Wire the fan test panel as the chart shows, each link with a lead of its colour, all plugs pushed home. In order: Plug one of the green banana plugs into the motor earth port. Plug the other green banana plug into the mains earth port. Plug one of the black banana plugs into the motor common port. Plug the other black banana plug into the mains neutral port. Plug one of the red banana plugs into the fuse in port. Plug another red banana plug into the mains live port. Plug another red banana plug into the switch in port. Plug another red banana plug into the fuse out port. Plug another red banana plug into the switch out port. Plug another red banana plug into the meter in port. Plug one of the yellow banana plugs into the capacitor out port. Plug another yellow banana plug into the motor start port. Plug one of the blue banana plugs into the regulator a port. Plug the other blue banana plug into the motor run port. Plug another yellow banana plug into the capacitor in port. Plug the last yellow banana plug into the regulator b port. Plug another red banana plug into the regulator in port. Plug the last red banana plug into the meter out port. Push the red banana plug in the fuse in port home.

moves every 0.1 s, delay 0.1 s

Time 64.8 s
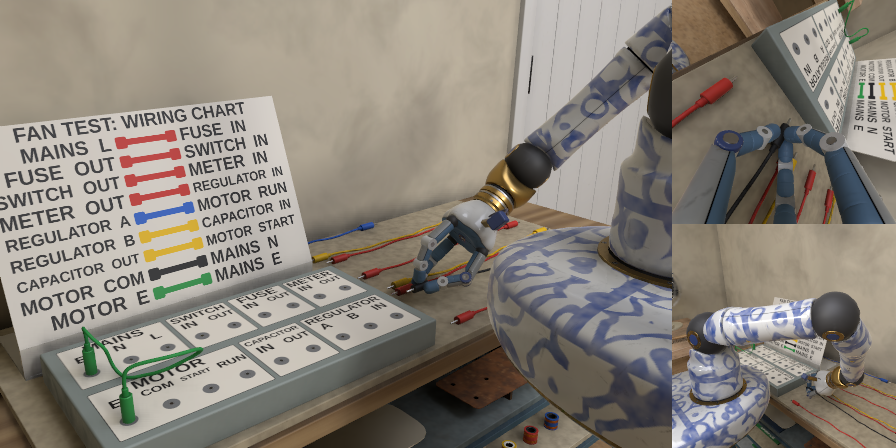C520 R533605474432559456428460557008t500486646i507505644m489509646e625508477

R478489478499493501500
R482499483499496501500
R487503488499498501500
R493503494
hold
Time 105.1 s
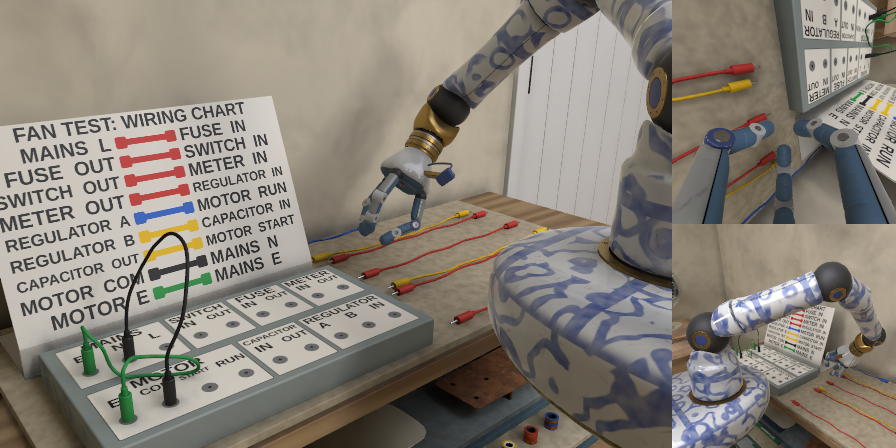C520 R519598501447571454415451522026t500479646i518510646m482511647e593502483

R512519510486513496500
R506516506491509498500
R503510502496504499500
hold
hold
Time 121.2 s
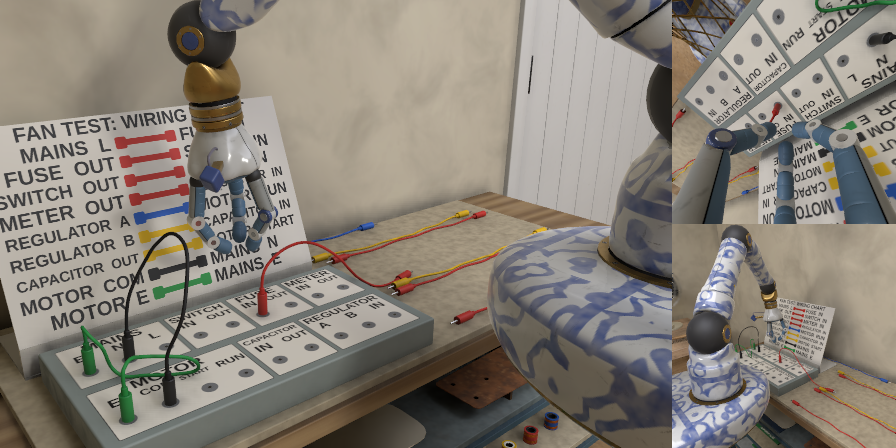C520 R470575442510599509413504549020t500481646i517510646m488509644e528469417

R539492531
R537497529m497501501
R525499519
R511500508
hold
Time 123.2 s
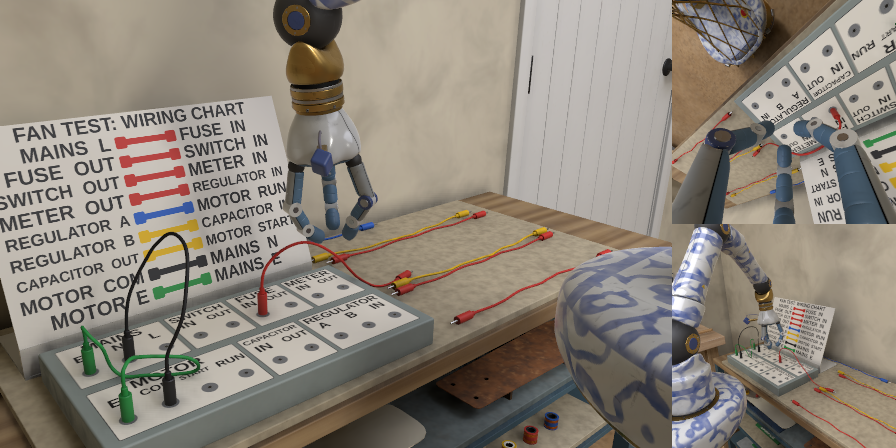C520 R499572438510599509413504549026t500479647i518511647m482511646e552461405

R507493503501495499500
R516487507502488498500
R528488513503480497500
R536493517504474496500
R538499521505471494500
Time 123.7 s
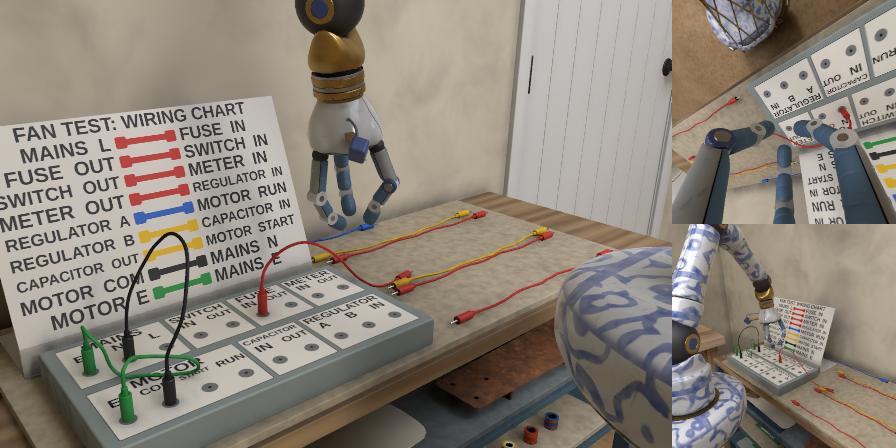C520 R509568443510598516403506525026t500479647i518511647m482511646e560455404

R535504524505471493500t500503500i498498500m502498500
R528511529505471492500t500502499i497498499m502498499
R522516533505471491500t500506498i493496497m507496497
R516521534505471490500t500501500i499500500m501500500
R510524535505471490500t500503500i497498499m503498499
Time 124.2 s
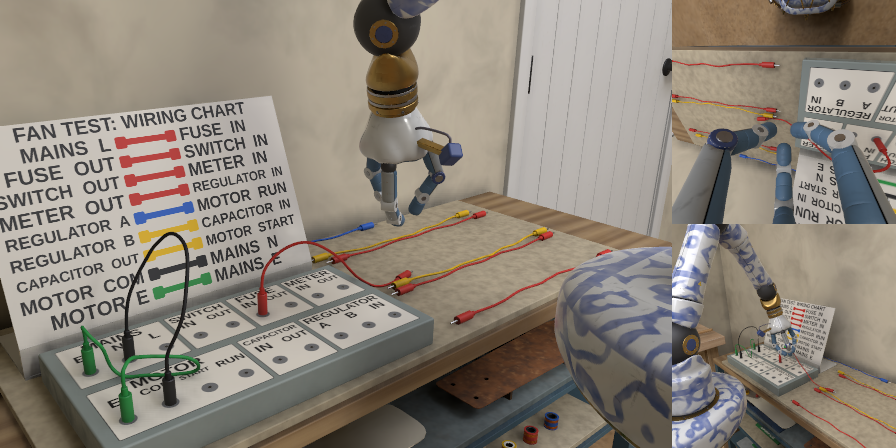C520 R523574458512594531405520474016t500483645i514508645m486508645e562455409

R505526535505471489500t500499502i502501502m498501502
R502527535505472488500t500501500i498499500m501499500
R500528535505473487500t500498500i502501501m498501501
R500529535505473487500t500499500
R499529535506473486500
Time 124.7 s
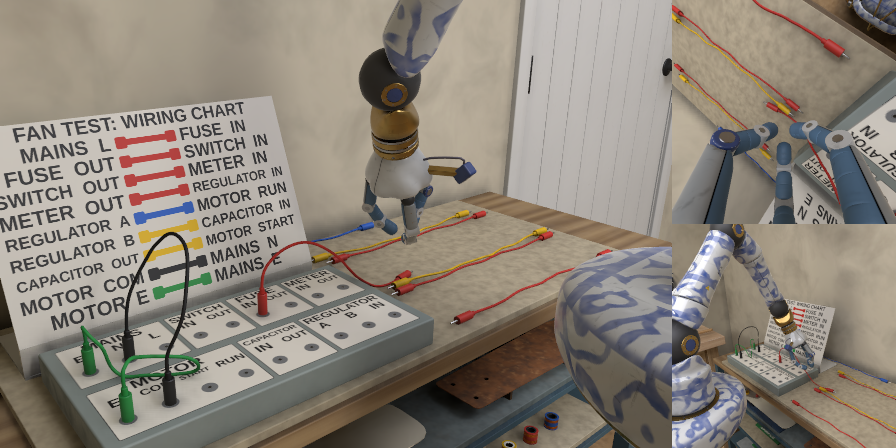C520 R525588477513589544436542435019t500482646i515508646m485509646e551466417

R498528534506473486500
R498527531505475486500
R498526527504479487500
R499522519504485490500
R498517510503490494500
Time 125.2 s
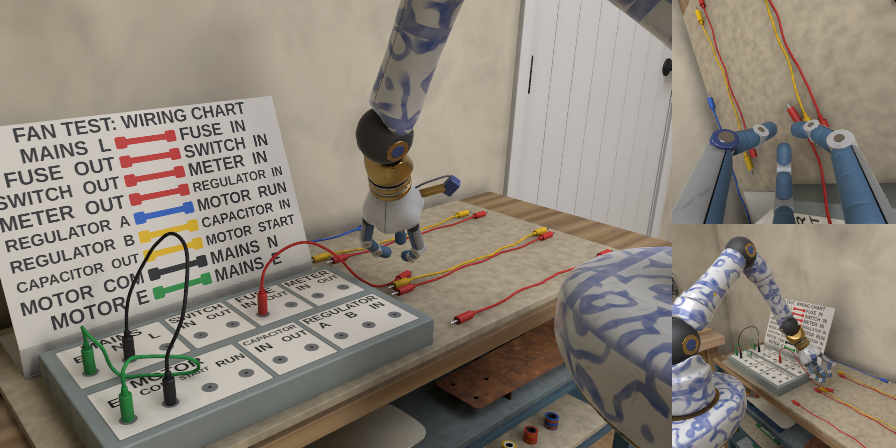C520 R524602492514582556477557421020t500482647i516509646m484509646e540481422

R499509503
R499503501
R500500500500500500500
hold
hold
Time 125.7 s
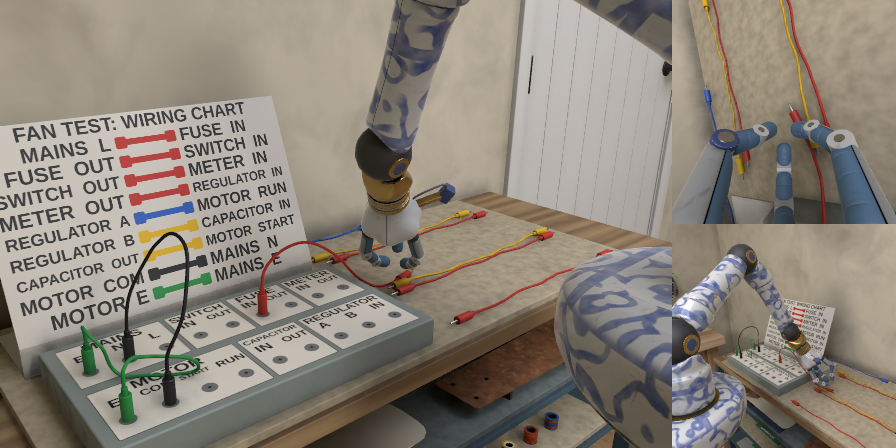C520 R524604492513581557482558421020t500482647i516509646m484509646e538484421

R508502510508501498500
R515505518514503496500
R513510516515503496500
R508514510513502497500
R504515504508501499500
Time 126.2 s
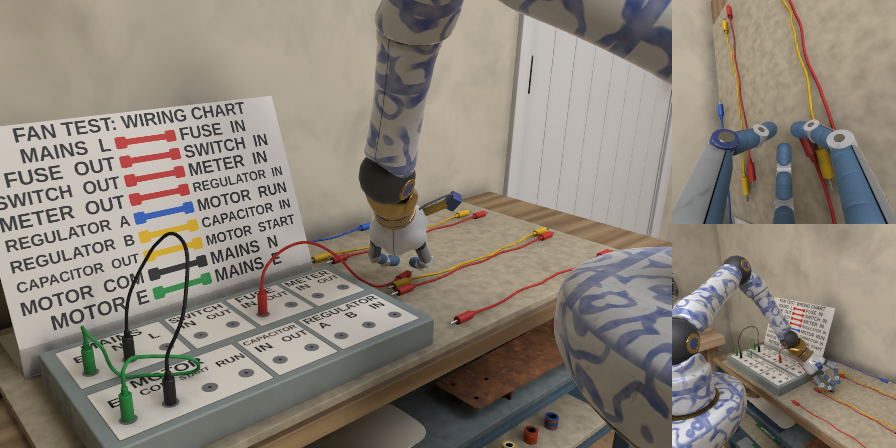C520 R529608499519569570483572433020t500482647i516509647m484509646e528496413

R501512501
R497506501
R493502501
R490500499
R490500498
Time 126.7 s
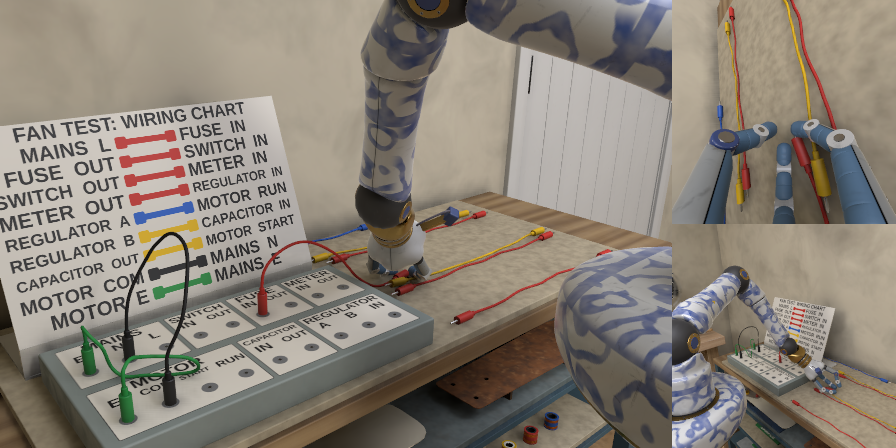C520 R528611499519567572482574436020t500482647i516508647m484509646e526500412

R491500496i499501500
R492500495
R494500496500500500500i499502500
hold
hold
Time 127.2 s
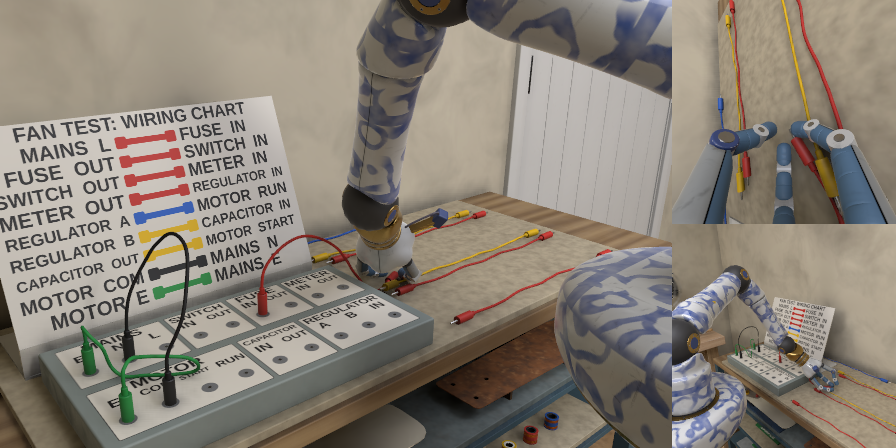C520 R524611497519567572482574436020t500482647i516509647m484509646e526500412

hold
hold
hold
hold
R500500501
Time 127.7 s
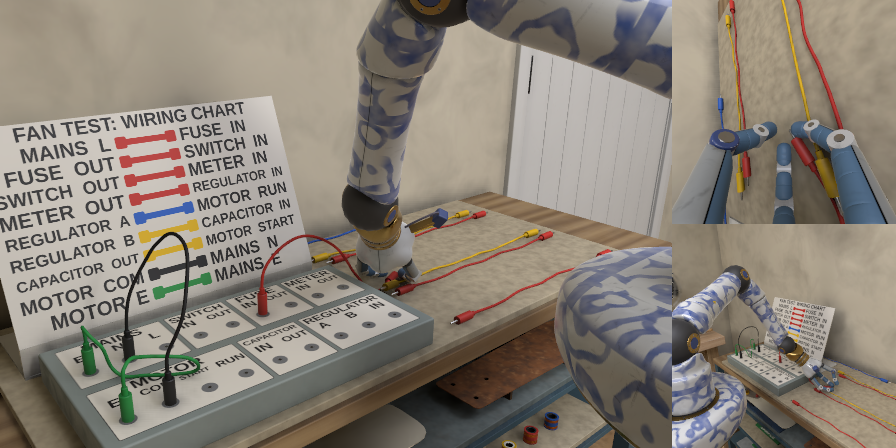C520 R524611497519567572482574436020t500482647i516509647m484509646e526500412

R497500503500498500500
R494500505500495500500
R492500505500493500500
R492500504500493500500
R492500504500494500500
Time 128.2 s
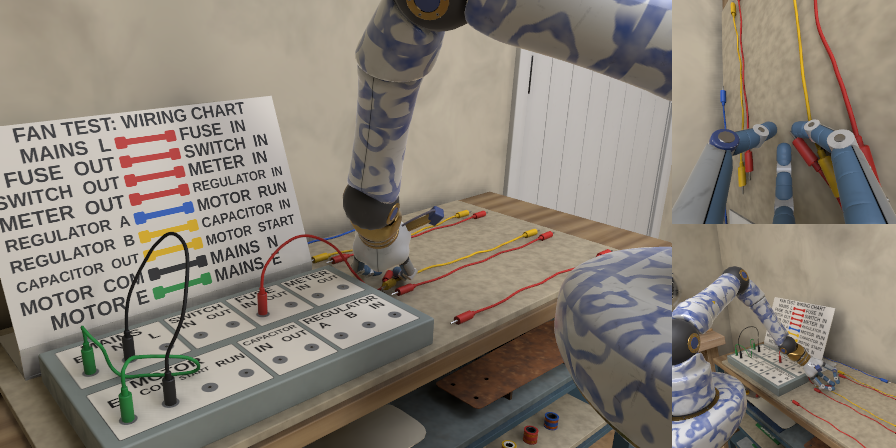C520 R521611499514567573487574434020t500482647i516509647m484509646e526501412

R492500504500494500500
R494500502
hold
Ri499500500
hold
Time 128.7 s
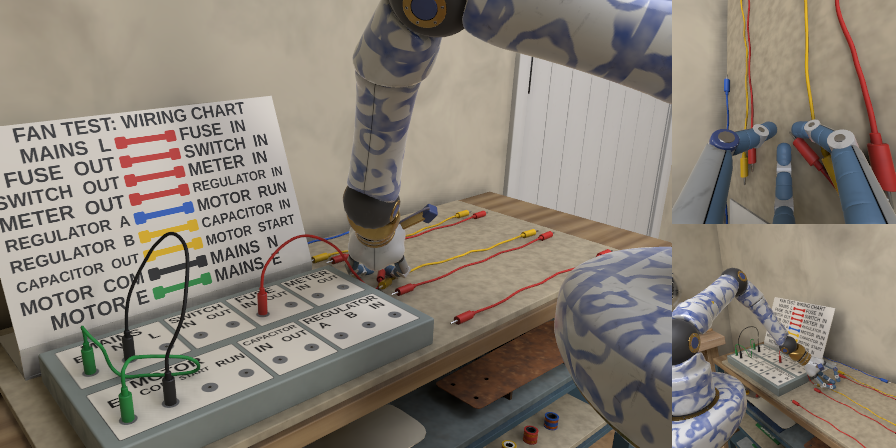C520 R518611500510567574491574434020t500482647i516510647m484509646e525502410

Rt500497500i501502500m498501500
R502500500t500496500i502502500m497502500
R504500499t500497500i503502500
R503500495i503502500e498500494
R500500492498501501500i503502500e499498495
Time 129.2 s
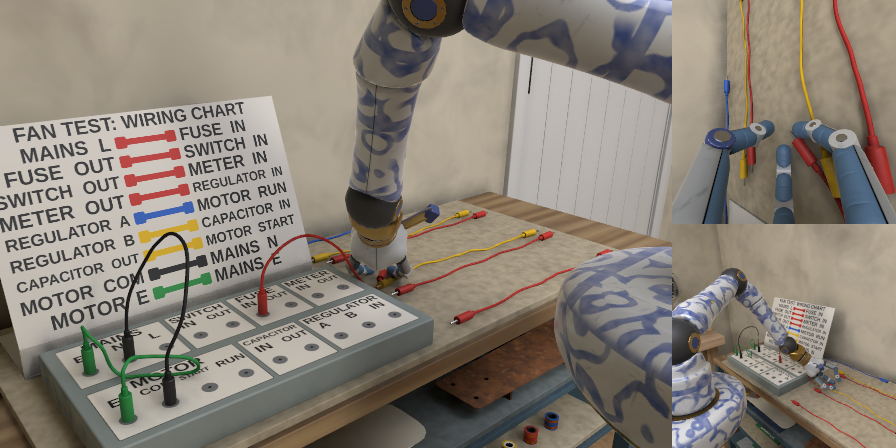C520 R519611500510567574491574434026t500479647i517510646m482510646e524502409

R498500490e501495498
R498500489498502500500i502502501e503492500
R498500489
R498500490499501500500i501502501m500501501
R499500494
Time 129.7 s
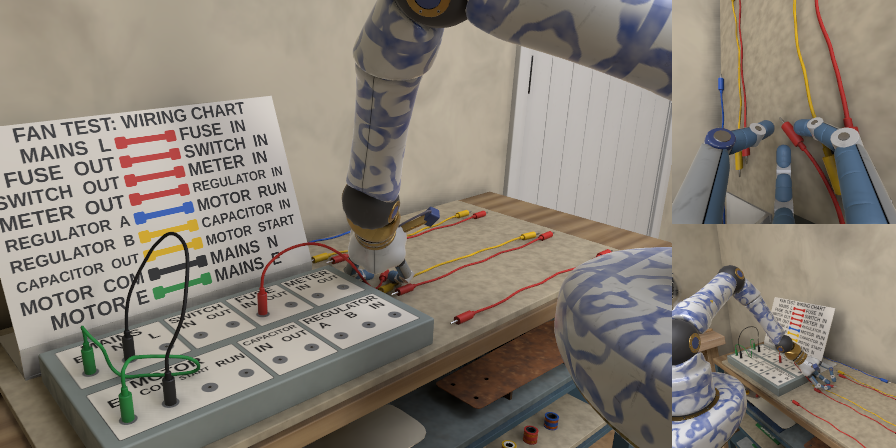C520 R518611495511569572490573432027t500479647i520510646m482510646e525500408

hold
hold
Ri499503500
hold
R501500500500502500500
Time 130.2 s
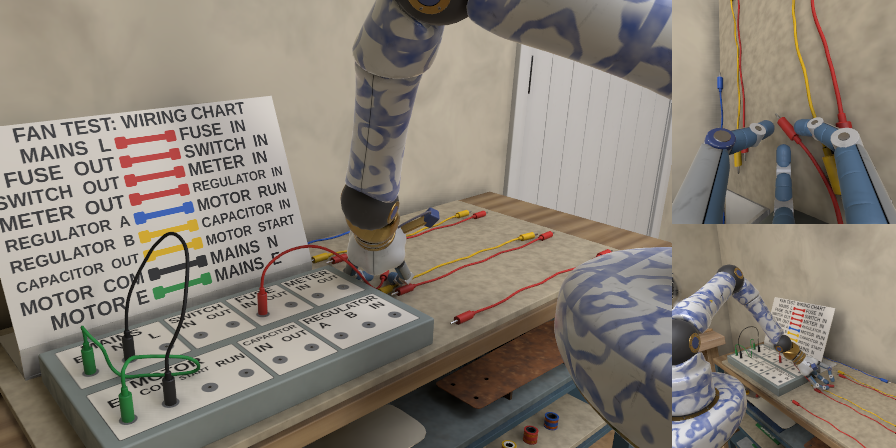C520 R518611494511569571489572432027t500479647i519511646m481510647e525499407

R503501501500505500500t500501500i499502501m501500500
R504502501499506500500t500505500i496498500m505498500
R503503501m505498500
R501503501t500505500i497498501m505498500
R500503500t500504500i497498501m504499500
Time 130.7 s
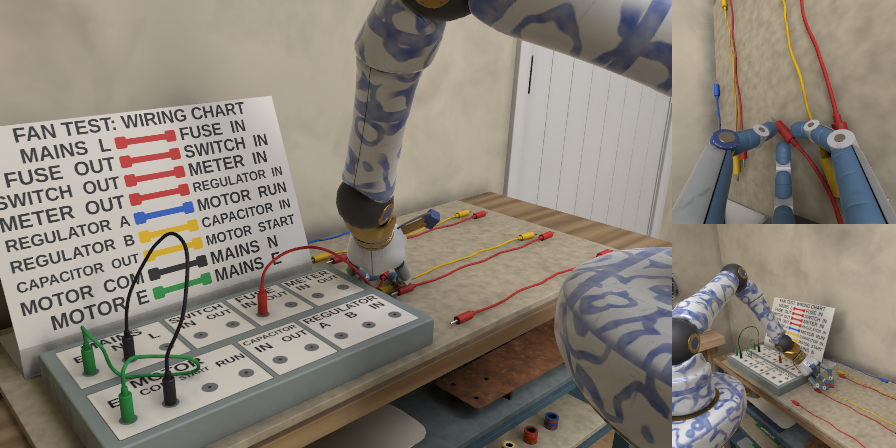C520 R519612494515570570485572432016t500484647i515508646m486507647e526499410

Rt500501500i500501501m501501500
Rt500504498i495499498m506498498
Rt500505498i494499497m507498497
hold
hold
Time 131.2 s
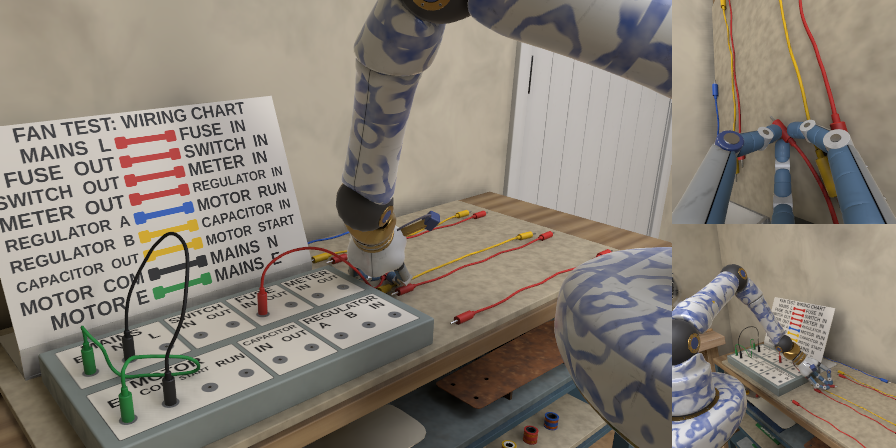C520 R519612494515570570485572432009t500489645i513505646m488504646e526499410

R500491501497501504500
R501483500492504508500
R502479495485508513500m506499498
R502481490480511517500
R502484486478513518500
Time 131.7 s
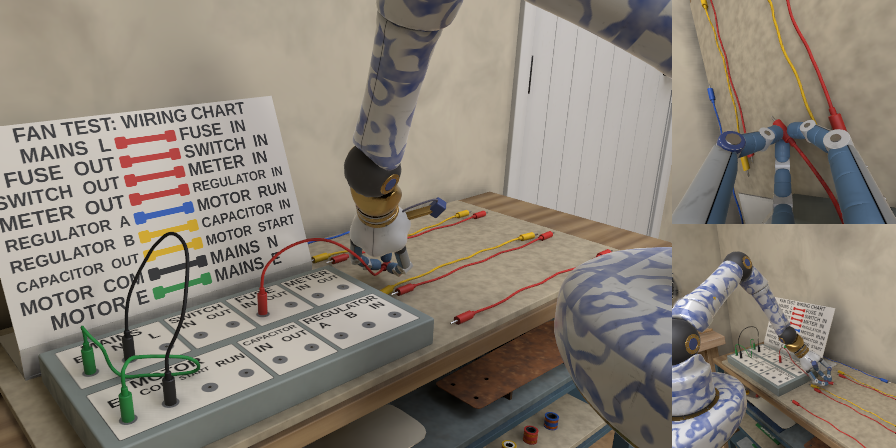C520 R520605491509583555467554423008t500490645i513505646m488505646e538484421

R502486483477513518500
R502488481475514517500
R502489481474515515500
R500491481474515514500
R498493481473515513500
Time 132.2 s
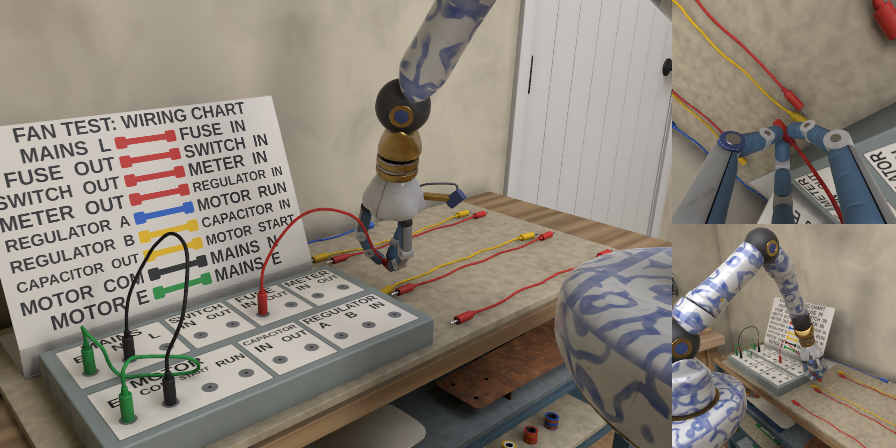C520 R520600482494598520440513421008t500490645i513505646m488504646e562475439

R496496481473515511500
R493499483474514510500
R491503486481509507500
R490505490489505504500
R493504493
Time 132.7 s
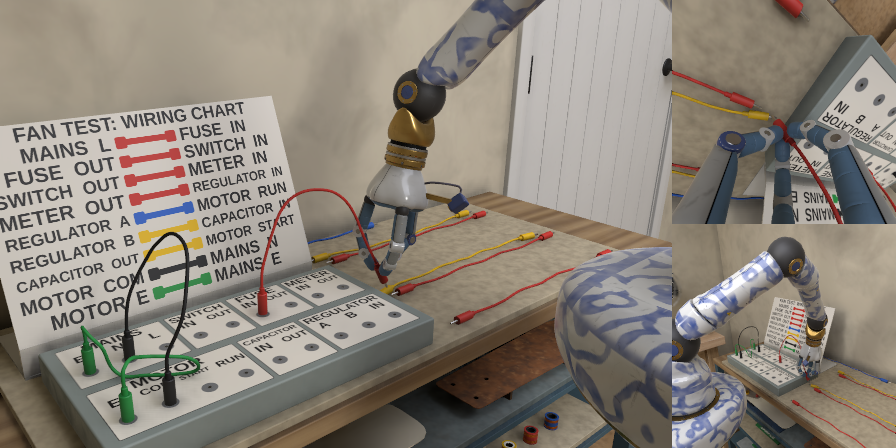C520 R516600472479597484425474439008t500490645i513505646m488504646e582483456

hold
hold
hold
R496500497499500500500i495500499m505499498
R493499495t500499500i496500499m504500498
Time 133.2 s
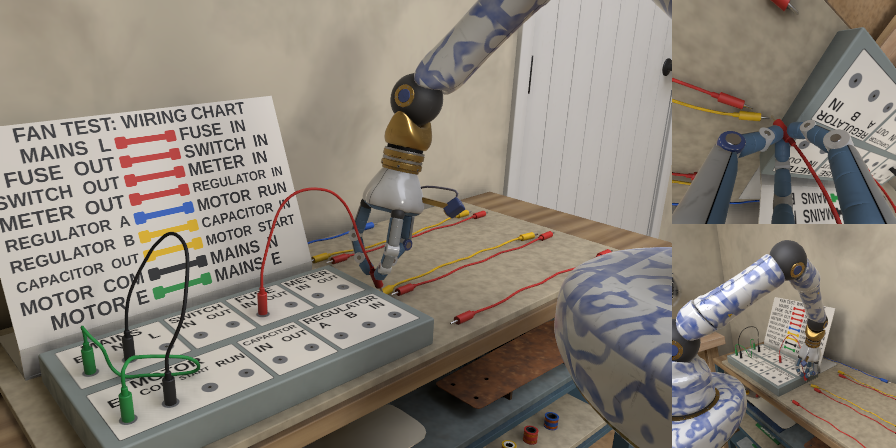C520 R516600471479596483425473440008t500490645i513505646m488504646e582484456

R492500495i497500499m504500499
R494502496t500498501i497500499m503501499
R497502497
R497503497i498501499m502501499
R497504497i498502500
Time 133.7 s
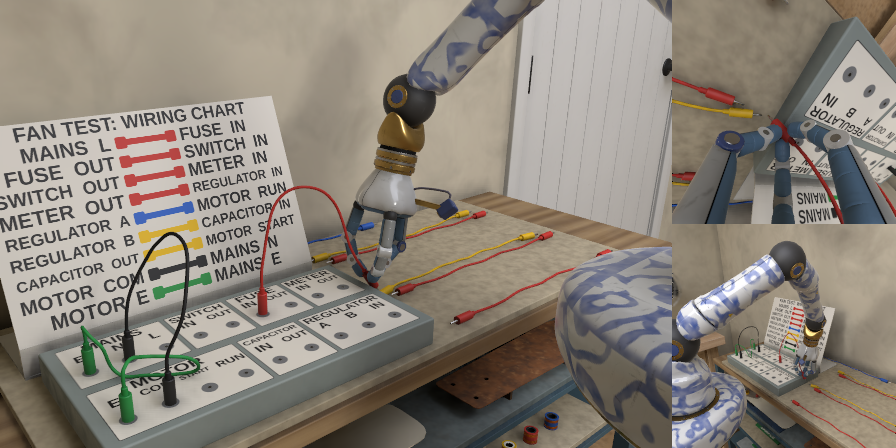C520 R513600470479596483425472440010t500488645i514505646m488505646e580484456

R497505496m502501500
R497506496i498502500
R496506496m501501500
Ri500499500
Rt500504499i499499500m501500500
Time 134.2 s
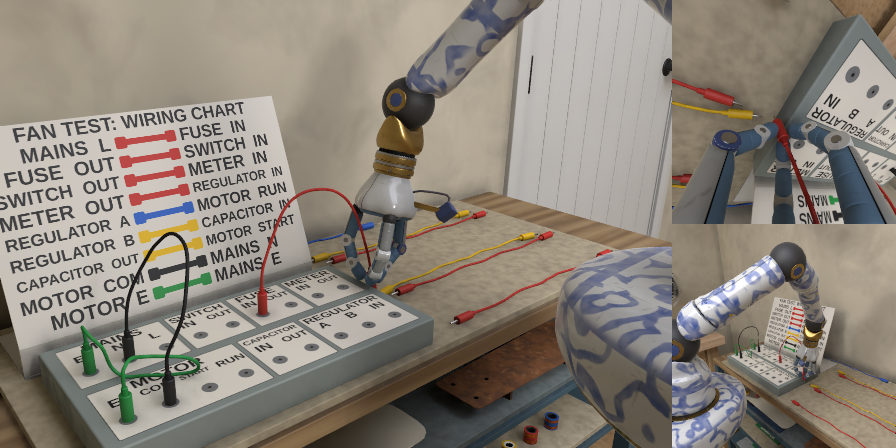C520 R513602470479596483425473440014t500482648i513507646m489505646e579485456

hold
hold
hold
R498500498t500511496i495497497m505498497
R500499499t500516493i489494493m511494493
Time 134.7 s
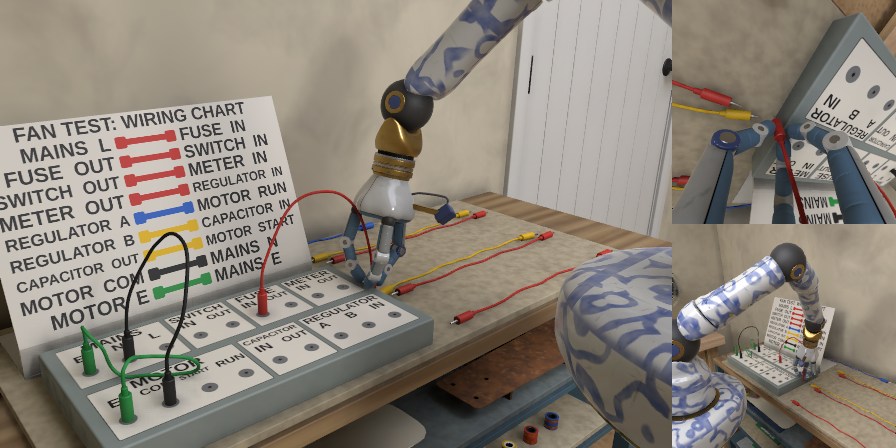C520 R513602469479596483425473440013t500480649i511506646m491505646e579485456

R504495502t500517492i489494493m511494493
R507490505t500517492m510494494
R508486506i491493494m510492493
R506485505t500515493i489491493m511491492
R503490503t500515492i488491492m512490491
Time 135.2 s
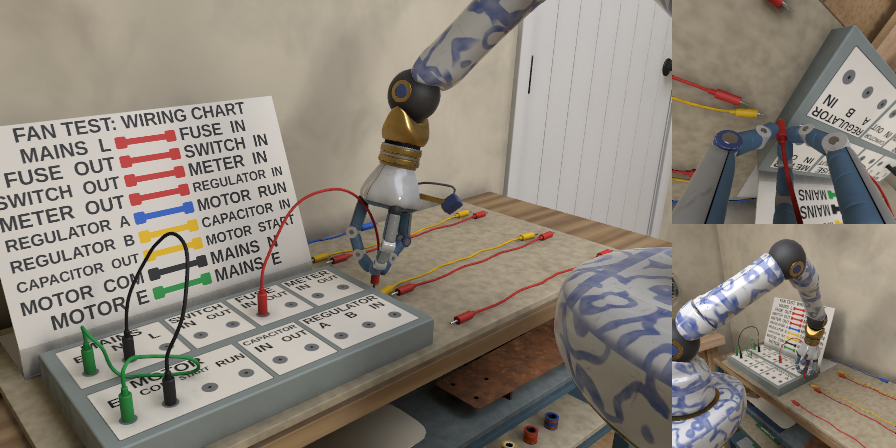C520 R515597471479596482425472440006t500484647i508506644m494505644e583482455

R501495501t500516492i487490491m512490491
Rt500518491
R500500500i486489490m511490492
hold
hold
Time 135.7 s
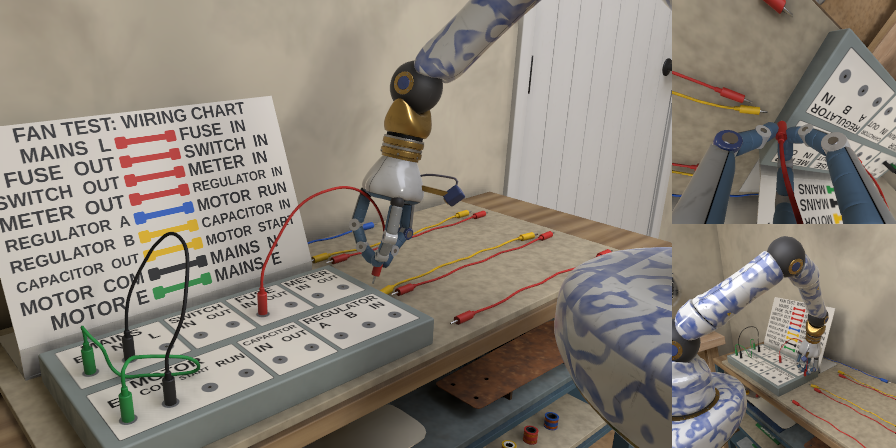C520 R516596472479596482425472440005t500484647i507506644m495505643e583482455

R500492499500504499500
R499482498499509498500
R496479491498517496500
R491483483496524494500
R487489476496528493500
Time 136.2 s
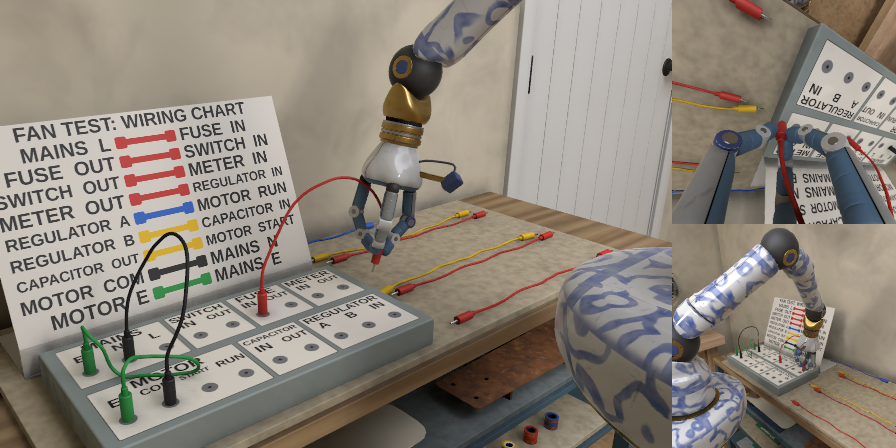C520 R514589468480597484412475459005t500484647i507506644m496504643e581475449

R486493473496529493500
R486495471497529493500
R485496471497529493500t500519490i488489490m510490493
R485497472497529493500
R485499472497530494500
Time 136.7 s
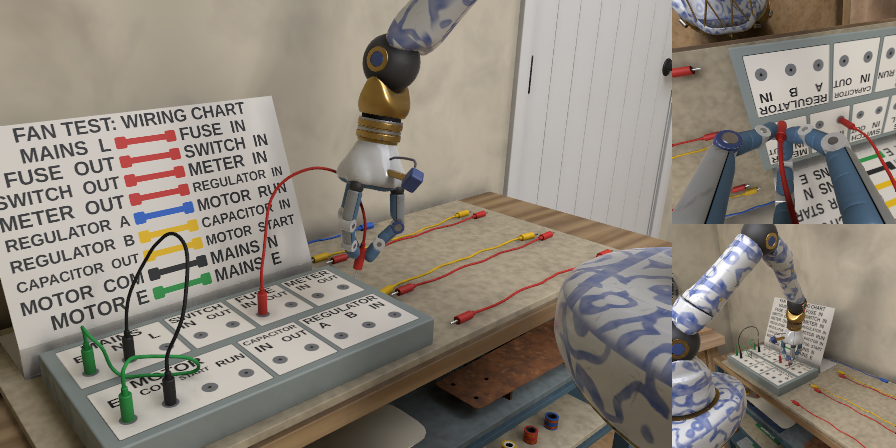C520 R506586454484598488402486511005t500484647i507505643m496504643e569468437

R484499473497530494500
R483498474498530494500
R481498475498530494500
R479498476499530495500
R477498478499530495500
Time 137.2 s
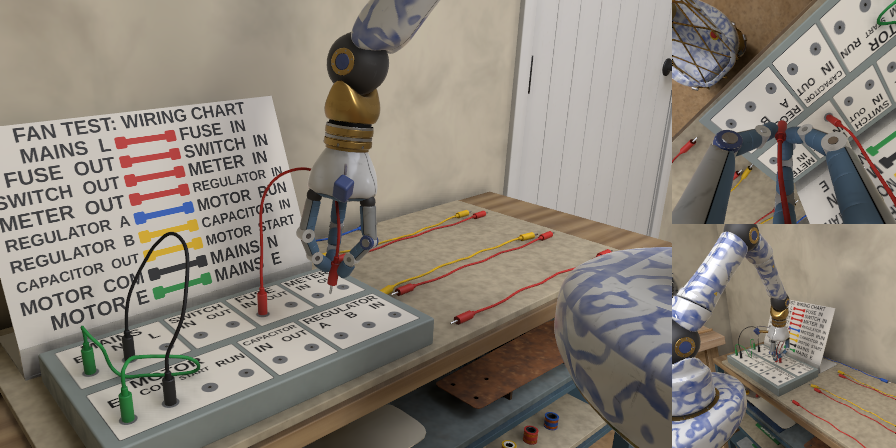C520 R497586440488599491421496561005t500484647i507505643m496504643e557466423

R475498480499530495500i488488491m509490493
R474499482499530496500
R472499484500530496500
R471498486500530496500
R470498488500530496500
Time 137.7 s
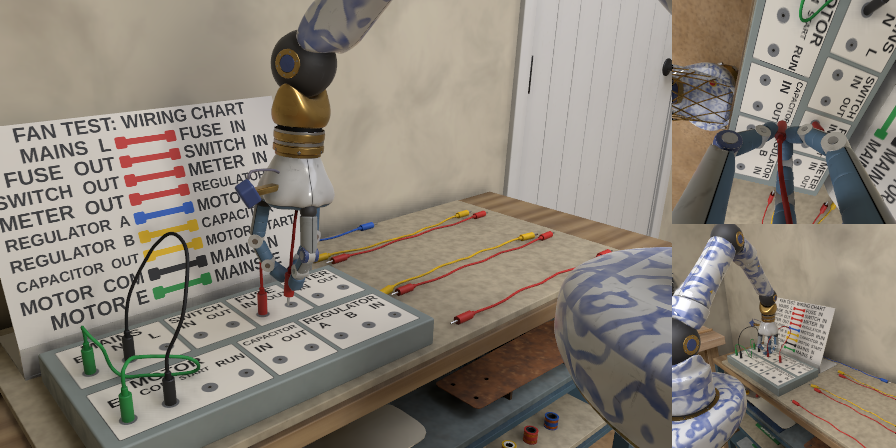C520 R483585431493600495463502593005t500484647i507505643m496504643e545470411

R470498491500530497500m508489494
R470498492501530497500
R469499493501530497500
R468499494501530497500
R468500495501530498500
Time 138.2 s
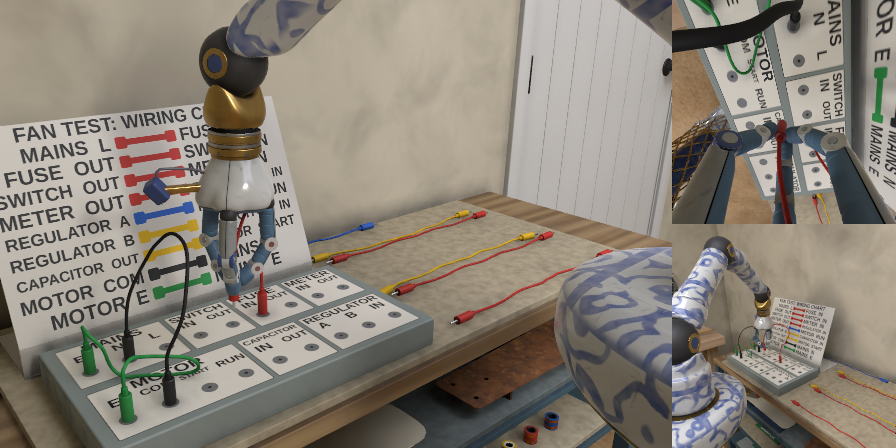C520 R467584427497600498517503599005t500484648i507505643m496504643e534480402

R469501494502530498500
R469503494502530498500
R469505494502530498500
R475510496502528499500i486491491m513491490
R484516497502523499500
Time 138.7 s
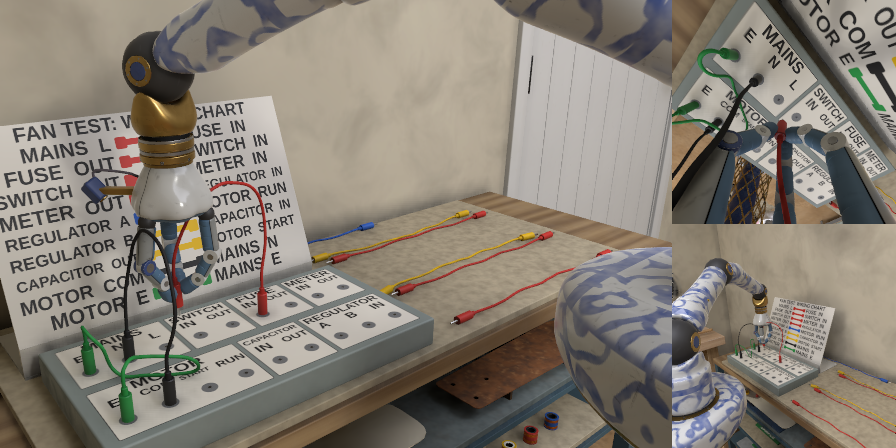C520 R452587424501600501564498576005t500484648i507505643m496504643e524497398

R492518499502515500500
R497517499501507500500
R500511500t500517492i490492494m508493495
Rt500515493i492493495m506494496
hold
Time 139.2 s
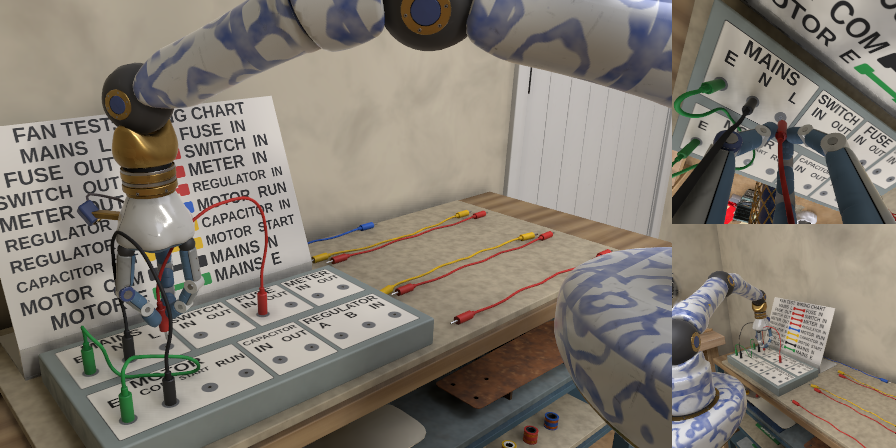C520 R450594424502600502575497567005t500484648i507506644m496504643e521504397

hold
R501502500497500503500
R502505499494500505500
R502505500495500504500
R501505500498500502500
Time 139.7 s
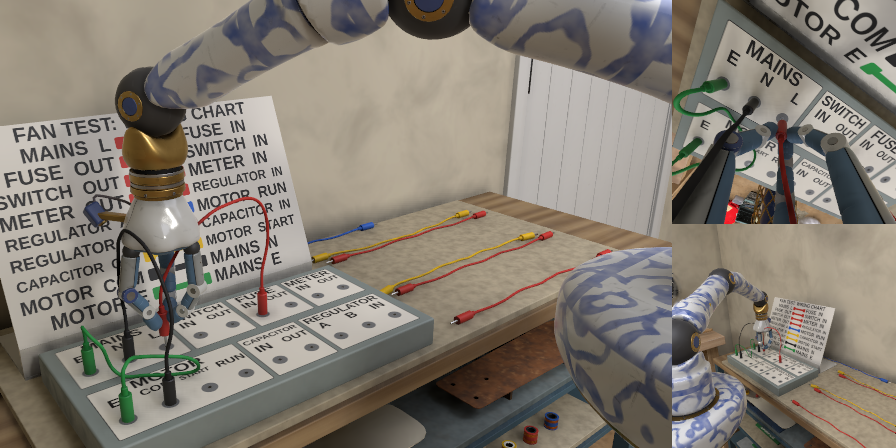C520 R450595423497600497574504567005t500484648i507506644m496504643e523502399

R500505499
R500505500
R500506500
R500507500t500516492i490492493m508493494
Rt500518491i488491492m510492493
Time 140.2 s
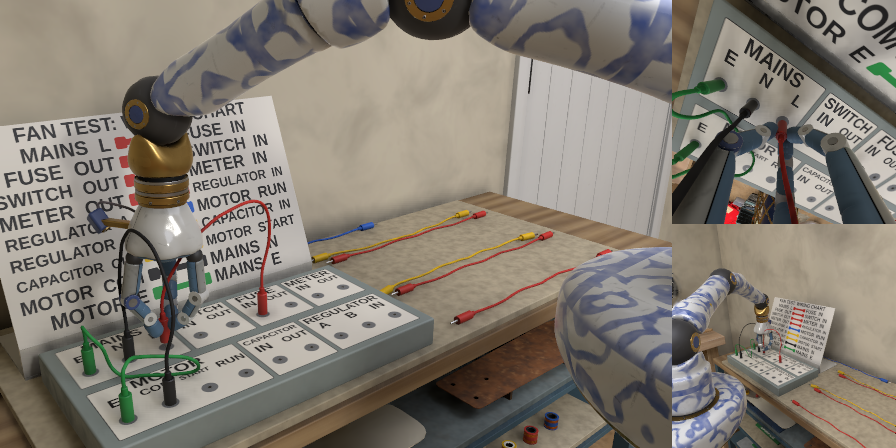C520 R450597423497600497574505567005t500484648i507506644m496504643e522502400

R501504500t500519490i487490490m512491491
R501503500t500520490i486490490m513491491
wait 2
R501503500
R501505500t500526484i478485482m520486483
R501507500t500528482i476484479m523485480
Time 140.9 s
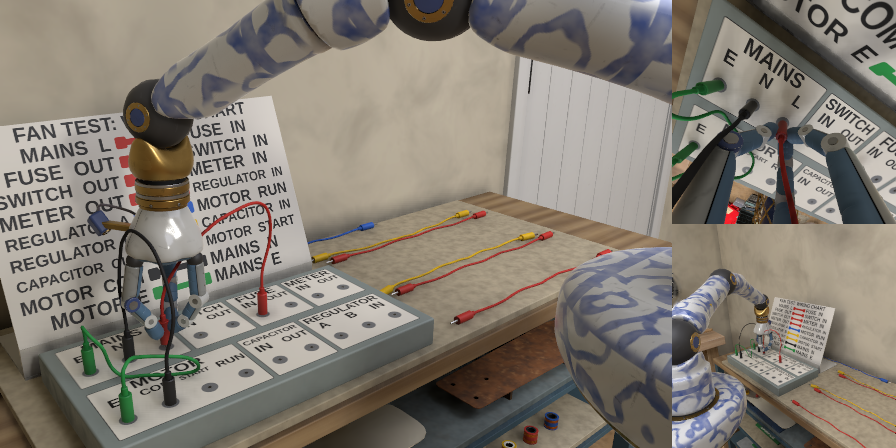C520 R450598423496600496574505567004t500484647i507506644m496504643e522502400

R500509500t500529482
R500510500
R501511500i476483479
R501511501
R500511501
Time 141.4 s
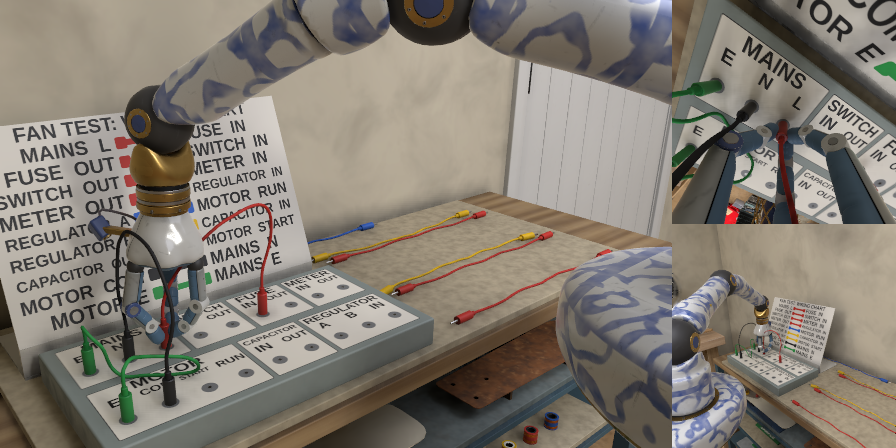C520 R450599423496600497574505567004t500485647i507507643m497504642e522503400

hold
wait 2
R500506501t500527484i477484481m521485482
R500502501t500517490i486489490m512491491
R500501501t500502497i502498499m495500500
R499501501t500494500i511503503m486506504
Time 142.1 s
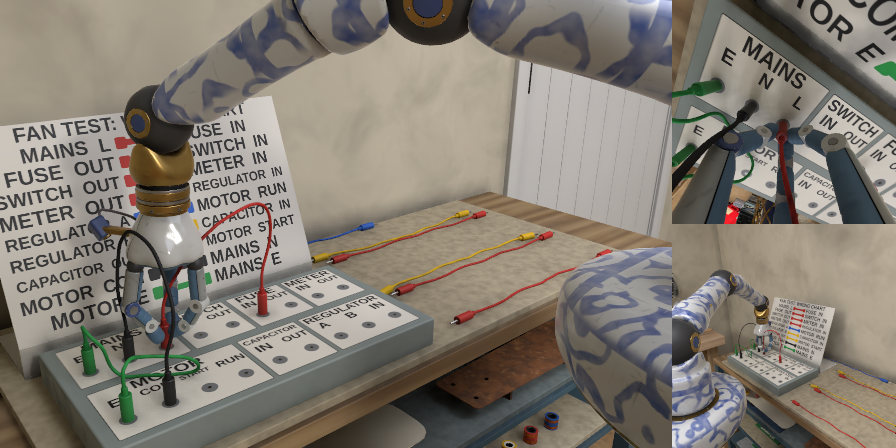C520 R450599423496600496574505567005t500484647i507507644m495505643e522503400

Rt500494500i513504503m484507504
Rt500494500i513504503
R499499500t500496500i505502501m495503501
R499497499t500497500i501501500
R498486499i499500500m501500500
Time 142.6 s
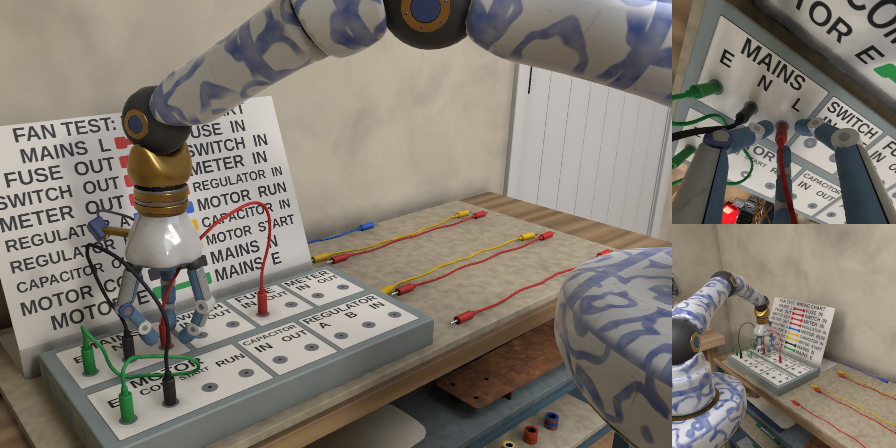C520 R450599423497600497574505567029t500477646i520511647m481511646e522504400

R497472498
R495457496
R494449493t500502500
R492444492
R491443493
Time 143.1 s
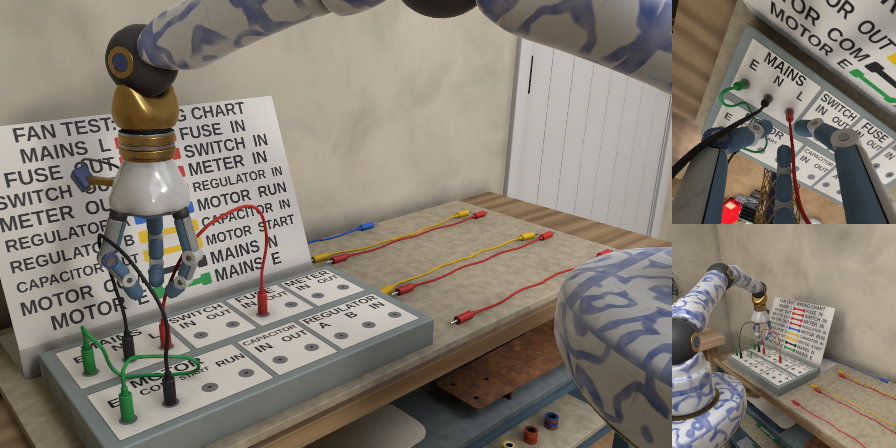C520 R447580421496600497574505567028t500477646i519511647m481511646e524497398

R491448493
R493456494
R496474496
R499491499
hold
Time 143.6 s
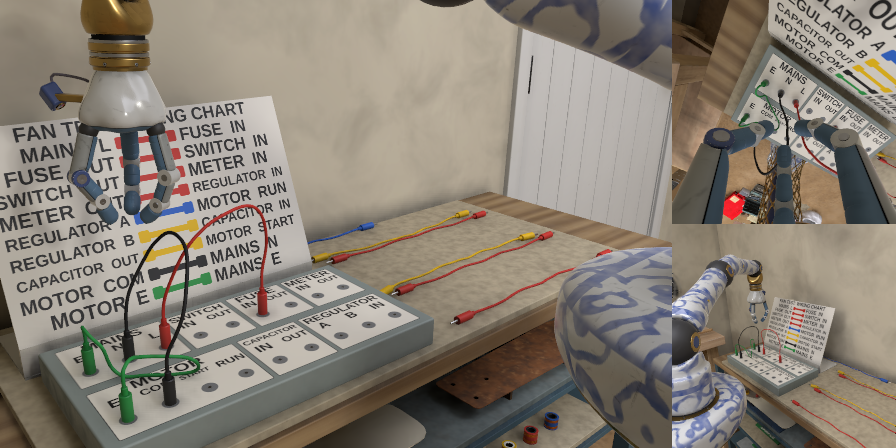C520 R444559418497600497574505567028t500478646i519511647m481511646e525495399

hold
hold
hold
R511497509
R524495519
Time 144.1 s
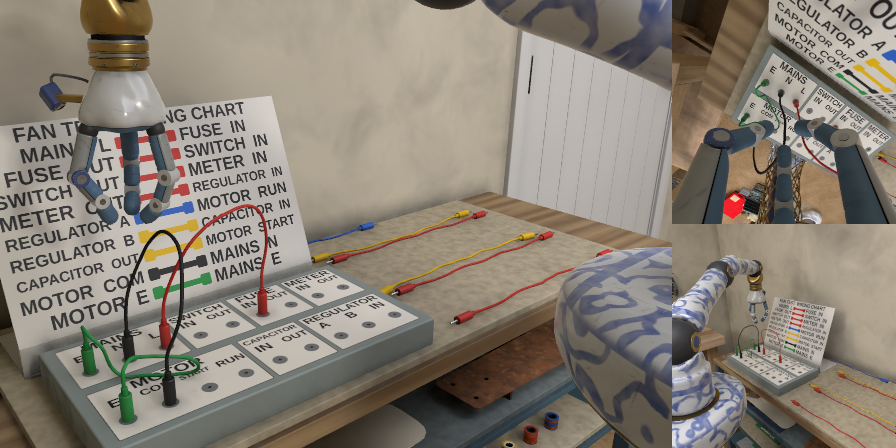C520 R445559419497600497574505567028t500478646i519511647m481511646e525493399

R535492527
R538492529
R535493527
R528494522
R516497512
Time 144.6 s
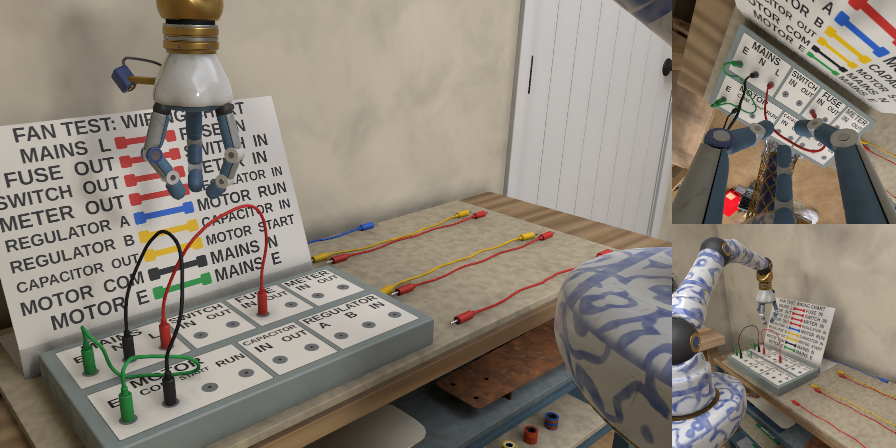C520 R462556433496600496574505567028t500478646i519511647m481511646e536476401

hold
hold
hold
R508493503499496501500
R519488507498491503500
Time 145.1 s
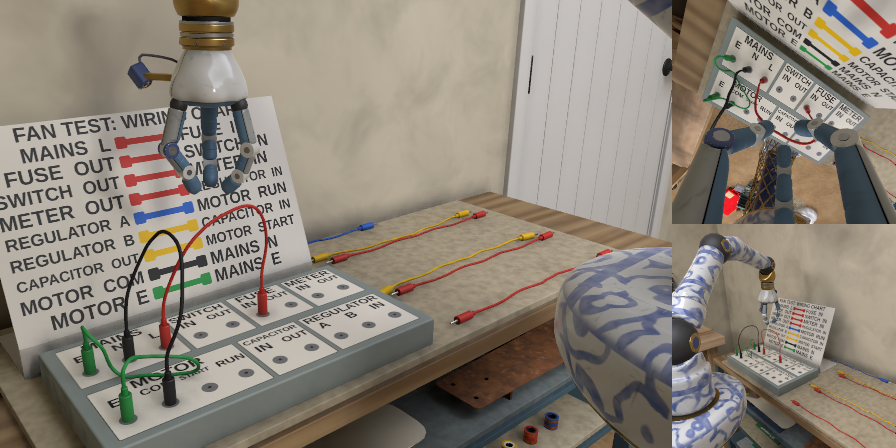C520 R465555434496600496573505568028t500478646i519511647m481511646e538474401

R534489512497483507500
R545494516496477509500
R551497518496474510500
R552500519497473511500
R552504518498473512500
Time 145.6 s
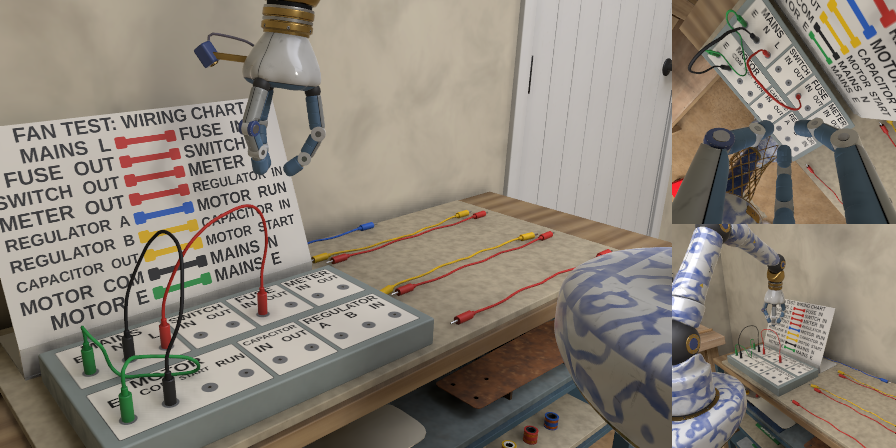C520 R486552442484598487539519590028t500478646i519511647m481511646e558458408

R552508518499473513500
R550513518499473513500
R548519518500473513500
R547524517501474514500
R545527516502475515500
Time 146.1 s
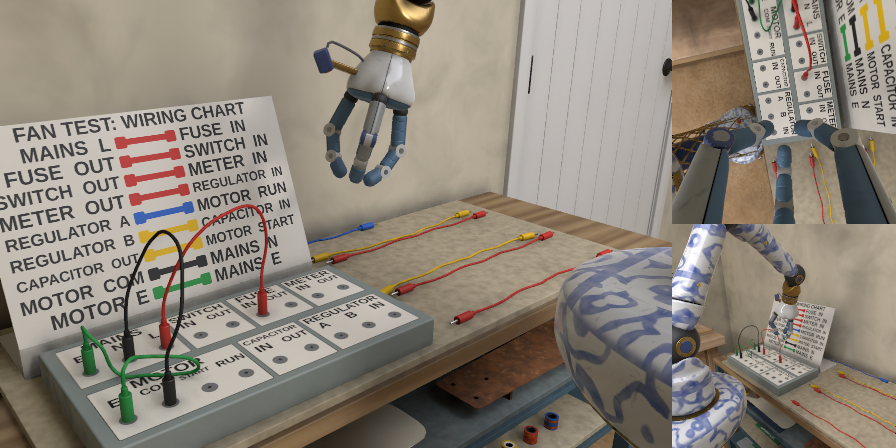C520 R509559450471593477494522597028t500478646i519511647m481511646e571453415

R543531515503475516500
R541534515503475516500
R539536514504475517500
R538537514505476518500
R537538513506477518500
